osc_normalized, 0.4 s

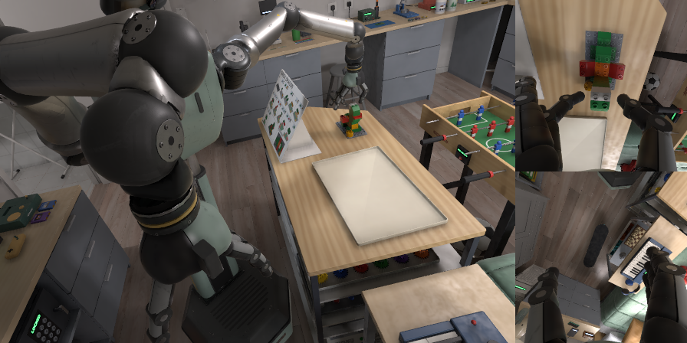R 632 -262 1284, 0 0 -100, 0 100 0, 126, tips 0 -75 145, 23 74 147, 0 74 147, -23 74 147. L 140 809 953, -1 0 -100, 56 83 -1, 49, tips 0 34 144, 23 -94 136, 0 -33 146, -23 -91 138. Base. Camera 870 -324 1631, -65 47 -60, 68 71 -17

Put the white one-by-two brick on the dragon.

[-0.001, -0.003, 0.000, 0.000, 0.000, 0.000, -1.00, 0.000, 0.000, 0.000, 0.000, 0.000, 0.000, 0.000, 0.000, 0.000, 0.000, 0.000, 0.000, -0.216, 0.161, 0.264, 0.000, 0.000, 0.000, 0.05, 0.000, 0.000, 0.000, 0.000, -0.020, -0.015, 0.000, 0.000, 0.000, 0.000, -0.033, -0.027, 0.000, 0.000, 0.000]
